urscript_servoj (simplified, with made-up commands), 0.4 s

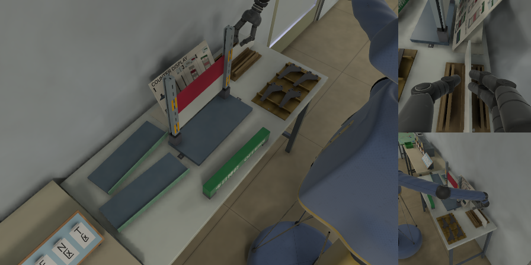R joints 90 50 -118 55 -51 51 106, 907 -535 170, 7 60 -79, 100 -1 8, 17, tips 0 -20 177, 15 19 178, -15 19 178. Torso joints 840. Base. Camera 87 741 1399, 38 -43 -81, -76 -65 -1
servoj([1.5781, 0.8701, -2.0677, 0.9606, -0.8973, 0.8915, 1.8510])
rq_move(227)
set_thumb([0.000, -0.020, 0.177])
set_index([0.015, 0.019, 0.178])
set_middle([-0.015, 0.019, 0.178])
set_torso([0.840])
set_base([0.000, 0.000, 0.0000])

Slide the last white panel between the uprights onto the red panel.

servoj([1.5573, 0.8160, -2.1462, 0.8416, -0.8070, 0.9990, 1.8690])
rq_move(228)
set_thumb([0.000, -0.020, 0.176])
set_torso([0.839])
set_base([0.000, 0.000, -0.0005])
